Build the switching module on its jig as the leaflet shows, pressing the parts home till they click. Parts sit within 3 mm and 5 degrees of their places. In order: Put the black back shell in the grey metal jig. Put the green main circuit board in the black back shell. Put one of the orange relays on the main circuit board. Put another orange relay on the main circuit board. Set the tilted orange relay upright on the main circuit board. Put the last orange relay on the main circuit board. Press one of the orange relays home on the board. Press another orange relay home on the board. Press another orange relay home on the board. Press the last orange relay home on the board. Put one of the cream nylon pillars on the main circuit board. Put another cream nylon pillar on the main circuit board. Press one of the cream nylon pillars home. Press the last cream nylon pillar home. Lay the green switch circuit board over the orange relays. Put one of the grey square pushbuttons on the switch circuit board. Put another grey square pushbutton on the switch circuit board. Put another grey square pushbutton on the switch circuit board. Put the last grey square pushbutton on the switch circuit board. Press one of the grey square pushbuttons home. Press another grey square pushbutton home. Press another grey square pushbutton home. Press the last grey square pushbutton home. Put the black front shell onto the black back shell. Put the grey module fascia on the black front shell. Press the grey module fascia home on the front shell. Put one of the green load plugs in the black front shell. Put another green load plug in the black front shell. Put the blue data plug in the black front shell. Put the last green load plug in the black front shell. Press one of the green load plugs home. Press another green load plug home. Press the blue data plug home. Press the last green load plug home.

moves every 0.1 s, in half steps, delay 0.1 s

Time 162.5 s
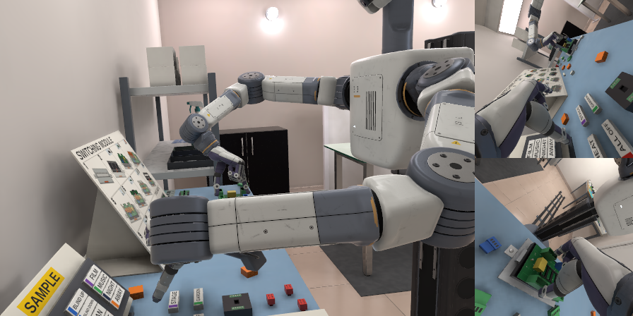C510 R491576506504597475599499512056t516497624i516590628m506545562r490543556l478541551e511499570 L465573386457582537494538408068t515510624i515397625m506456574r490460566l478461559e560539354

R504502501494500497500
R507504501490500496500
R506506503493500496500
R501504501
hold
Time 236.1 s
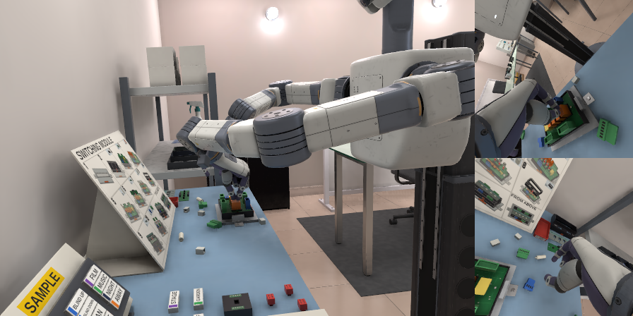C510 R474568537500600500401500514018t515524624i515570625m506543574r490540566l478539560e541506605 L493576491496594533401500488000t513460625i517449625m506456568r490459560l478459554e518526413

L501524499t502493498i501506498
L500528497l501500500
L499532499m500500499r500500499
hold
Ll500500499
Lt502494498i500502499m500500501r500500501l500500501
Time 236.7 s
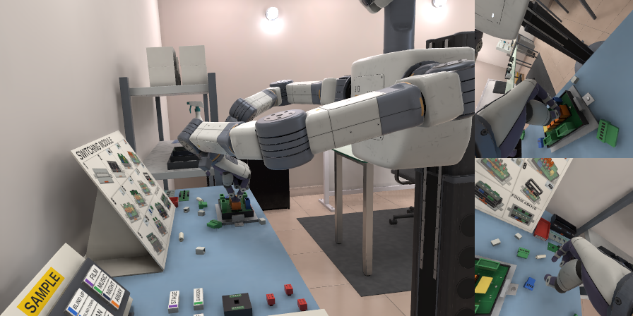C510 R475567537500600500401500514018t515524624i515570625m506543574r490540566l478539560e541506605 L493576491495594533401499487000t513461625i517452625m506456567r490459560l479459554e518526412

Lm500500502
L497518500t503491498i501504499
L496506502m500500499
L496492502r500500499l500500499
L497482500e496484502
L500480500t502494498i500505498
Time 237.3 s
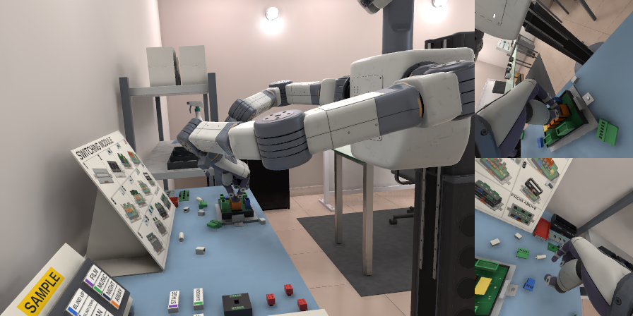C510 R474568537500600500401500514018t515524624i515570625m506543574r490540566l478539560e541506605 L493575491496595532401500487000t513460625i517450625m506456567r490459560l478460555e518525412

hold
Lt502494498m500500501
Lt502493498i501506498m500499500
L500500500m500500499
L500490500t502494498i501505498m500500499
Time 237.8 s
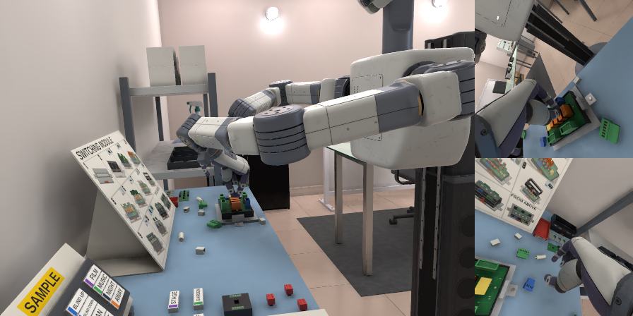C510 R474568537500600500401500514018t515524624i515570625m506543574r490540566l478539560e541506605 L493573491496595532401500488000t513460625i517449625m506456567r490459560l478460554e518524412

L500480500m500501500
L500482500t502495498i501504499m500500501
Ll501500501
Lm500500501
hold
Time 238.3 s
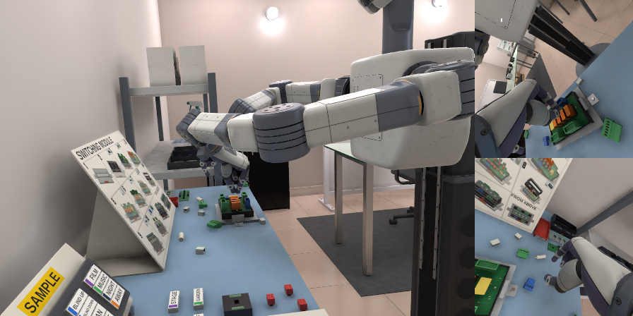C510 R474568537500600500401500514018t515524624i515570625m506543574r490540566l478539560e541506605 L493570491496594532401500487000t513460624i517449626m506456567r490459560l479460554e518523412

L500502503
L498506526t502495499i501503499
L495510553t502496498r500500501
L495512571
L493512570t501498499i499499500m500500502r500500502l500501501e501496574
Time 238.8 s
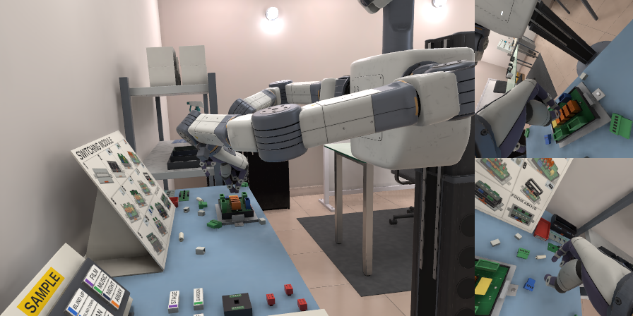C510 R474568537500600500401500514018t515524624i515570625m506543574r490540566l478539560e541506605 L492572500496595532401500488000t514461624i518451625m506456568r490459561l479460555e517524422

L497514545t501496499i499500500m500500503l500501502
L498516517
L500520500m500500501
L500520497t501495498i501502499m500500499l500500499
L500522500r500500499
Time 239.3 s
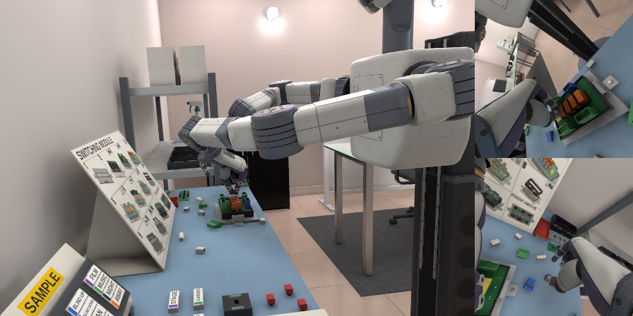C510 R474568537500600500401500514018t515524624i515570625m506543574r490540566l478539560e541505605 L491576505496594533401500488000t514461624i517450625m506456570r490459562l479461557e518525428

L500524500m500500498l500499499
L497530497
L494534497l501500499
L490534499i500499500
L490534502r500500499
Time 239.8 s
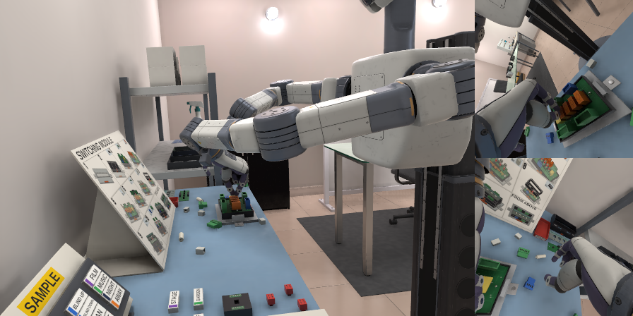C510 R475567537500600500401500514018t515524624i515570625m506543574r490540566l478539560e541505605 L492576506496594534401500488000t513462624i518452624m506456569r490459561l479460555e518525428

L493534502t501495498
L496534502
L497534497
L495534493t502496499i501498501
L491534492t502493498i501500500m500500499l500499500
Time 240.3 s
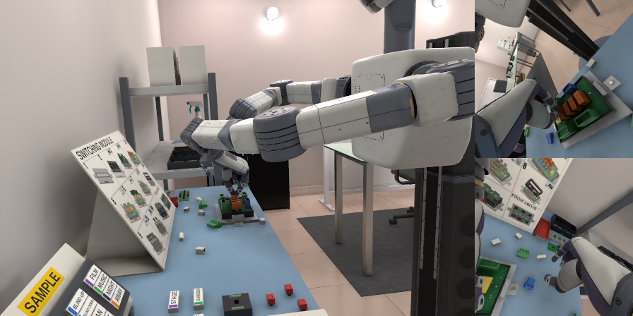C510 R475567537500600500401500514018t515524624i515570625m506543574r490540566l478539560e541505605 L492576506496594534401500488000t513463624i518453623m506456568r490459560l479460555e518526428

L488534492t502492498r499499499l500499499
L490534493i500501500m500500498
L491532495t502492499i500502500
L491520498r500500499
L491506498
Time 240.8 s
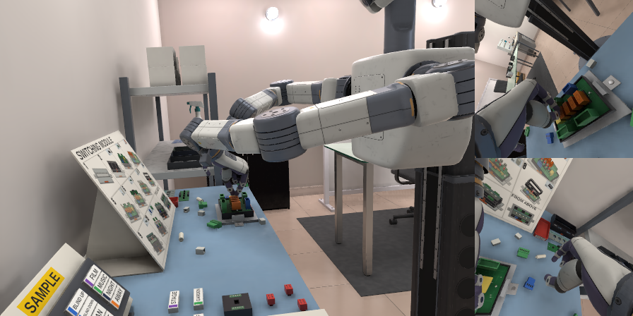C510 R475567537500600500401500514018t515524624i515570625m506543574r490540566l478539560e541506605 L492576506496594533401500488000t513461624i517451624m506456566r490458560l479459554e518526428

L493494499t502492498
L496482499i500505499e496482499
L500470500t502493498i500506498
L500468500
L501482501i501506498
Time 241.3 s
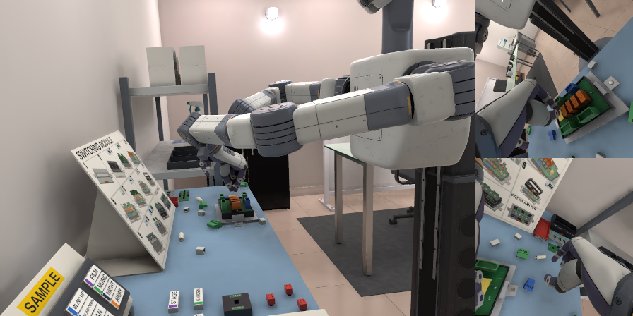C510 R474567537500600500401500514018t515524624i515570625m506543574r490540566l478539560e541505605 L491571505496595532401500487000t513460624i517450625m506456566r490458559l479459554e517522428

L500494500
L500500500t503494499i501504499
Lt502495499m500500501r500500501
Rt500503500i500496500 L500498500i501504499l500500501
L500480492501490501500
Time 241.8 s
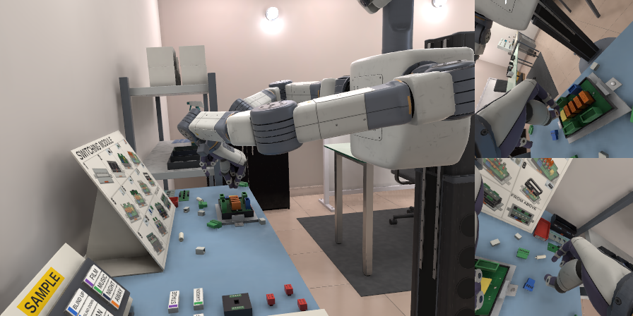C510 R474568537500600500401500514018t515524624i515570625m506543574r490540566l478539560e541505605 L491570505496595532401500487000t513460625i517449625m506456567r490458560l479459554e517522428

Rt500504500 L496462480501476501500t502496498i500503499m500500501r500500501
R494494497510492501500t500500501i500499500 L496458466502460504500m500500502l501501501
R488490492521482503500t500503499i500496499m500501499r500500499l501500499 L497468459503452506500r500501501e502488402
R484496491529474504500t500502500i500498500m500501500r499500500l501500500 L495480455506446505500i501503499m500500501e510490393
R482508490531470507500t500504499i500496499 L495486455504444504500i501502499
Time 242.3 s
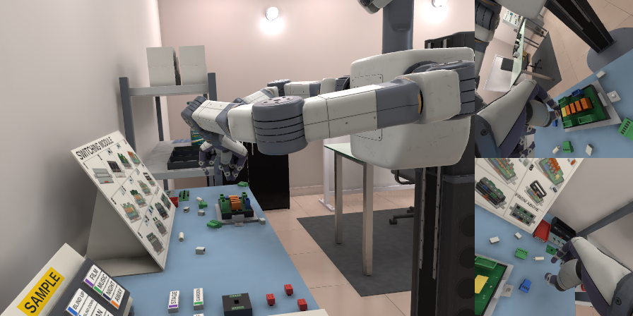C510 R473566537498600509400498505011t515528624i515565625m506543574r490540566l479539559e539505604 L490562498483594531409497459000t513461624i517450625m506456569r490459561l479460555e517519412

R481520491536466508500t501508498i501493498m500500498r500500498l500501498 L493488454503442506500m500500499
R481526488537464507500t500499500i500500501m500500501r501500500l500501500e468498476 L494490456503442506500t502497499i500499500m500500501
R481530488538464505500t500503500i500497500m500500499r500500499l500500499e465494471 L494494456506442505500r500500501l500500501
R480530490539466508500t500497501i500503501m500500501r500500501l500500501 L494498456506444505500m500500502
R481534491536466508500t500497501i500502500m500500501 L494500456503444506500e528470436
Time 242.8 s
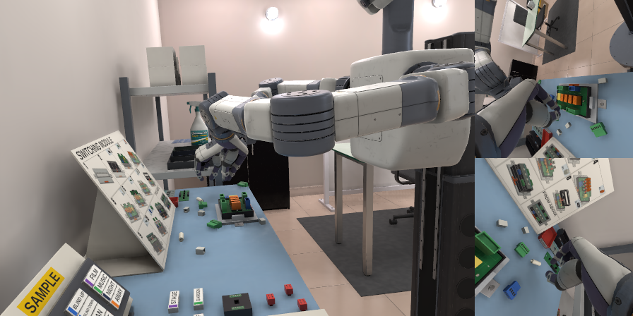C510 R466572535482589541405495470005t515532623i516561625m506544573r490540565l479539559e530504596 L487560485463591519446495416000t513462624i518452625m506456570r490459562l479460556e525516385

R484540491534468507500r500500501l500500501 L494500456503442506500i500499500r500500501
R487544494530472506500 L495502461503446506500
R488546495523478505500 L494506462503448506500
R493532496514486502500 L491506462503448506500
L493508464504448504500i500498500
